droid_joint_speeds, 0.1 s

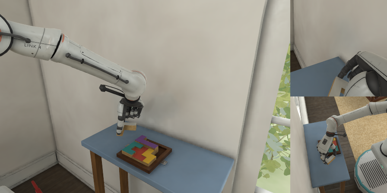R joints 24 12 108 31 63 -89, 602 -50 88, -10 23 -97, 90 43 2, 52, tips 22 16 177, 21 116 178, 9 64 89, -15 61 80, -31 60 73. Torso joints 372. Camera -11 -526 485, 83 47 -32, 49 -87 -1

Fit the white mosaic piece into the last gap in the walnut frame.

[0.04, -0.21, 0.25, 0.17, -0.55, 0.62, 0.73, 0.000, 0.000, 0.000, 0.000, 0.000, 0.000, 0.000, 0.000, 0.000, 0.000, 0.000, 0.000, 0.000, 0.000, 0.000, 0.000]
